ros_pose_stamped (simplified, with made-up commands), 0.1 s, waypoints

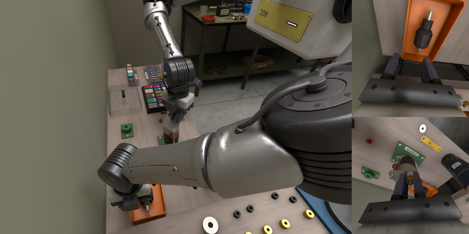R 407 45 174, 0 0 -100, -64 76 0, 16. L 589 264 101, 0 0 -100, -100 4 0, 50. Base. Camera 542 468 591, -21 -69 -69, -96 27 3
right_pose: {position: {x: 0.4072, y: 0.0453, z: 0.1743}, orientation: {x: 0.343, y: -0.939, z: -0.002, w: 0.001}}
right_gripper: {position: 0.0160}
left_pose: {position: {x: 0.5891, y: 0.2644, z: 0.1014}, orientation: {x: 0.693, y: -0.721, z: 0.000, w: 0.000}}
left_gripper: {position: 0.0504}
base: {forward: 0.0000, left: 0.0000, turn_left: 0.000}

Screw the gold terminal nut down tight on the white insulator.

right_pose: {position: {x: 0.4068, y: 0.0449, z: 0.1738}, orientation: {x: 0.049, y: -0.999, z: -0.002, w: 0.000}}
right_gripper: {position: 0.0000}
left_pose: {position: {x: 0.5892, y: 0.2644, z: 0.1016}, orientation: {x: 0.693, y: -0.721, z: 0.007, w: 0.004}}
base: {forward: -0.0004, left: 0.0000, turn_left: 0.000}
